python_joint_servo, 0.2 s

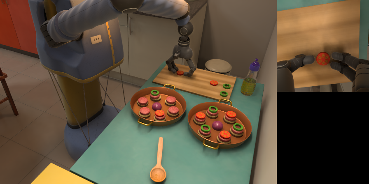R joints 120 5 -108 111 -65 22 16, 592 160 14, 0 0 -100, -100 0 0, 44, tips 0 -34 158, 15 32 160, -15 33 160. Torso joints 448. Base. Camera 1136 -894 729, -51 63 -59, 78 62 0
arm.servo_j([2.086, 0.089, -1.887, 1.944, -1.132, 0.382, 0.284])
arm.gripper.move(0.044)
arm.move_thumb(0.000, -0.034, 0.158)
arm.move_index(0.015, 0.032, 0.160)
arm.move_middle(-0.015, 0.033, 0.160)
torso.move(0.448)
base.move(0.000, 0.000, 0.000)

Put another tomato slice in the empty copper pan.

arm.servo_j([2.086, 0.090, -1.888, 1.944, -1.131, 0.379, 0.283])
arm.gripper.move(0.045)
arm.move_middle(-0.015, 0.032, 0.160)
